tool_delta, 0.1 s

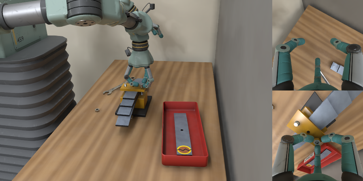R 4 433 934, 1 100 0, 100 -1 7, 23, tips 0 -19 133, 17 9 132, -17 10 132. L 71 327 1256, 61 78 12, 61 -37 -70, 80, tips 0 48 147, 41 -24 147, -41 -24 147. Base. Camera 1368, -2 44 90, 100 4 0

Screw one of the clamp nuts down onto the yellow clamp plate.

R500500500500500499495t500504500i496498500m503498500 L500500500500500500501t500500500i500500500m500500500 B500500500
